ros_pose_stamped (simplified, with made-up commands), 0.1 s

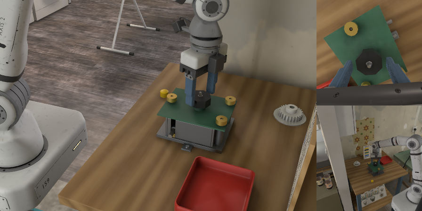R 510 163 967, -1 0 -100, 45 89 0, 66. Base. Camera 641 -534 1412, -27 78 -56, 95 33 0
pose: {position: {x: 0.5101, y: 0.1628, z: 0.9670}, orientation: {x: -0.231, y: -0.973, z: 0.001, w: 0.004}}
gripper: {position: 0.0658}
base: {forward: 0.0000, left: 0.0000, turn_left: 0.000}

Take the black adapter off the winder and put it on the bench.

pose: {position: {x: 0.5091, y: 0.1637, z: 0.9578}, orientation: {x: -0.230, y: -0.973, z: 0.001, w: 0.001}}
base: {forward: 0.0001, left: 0.0000, turn_left: 0.000}
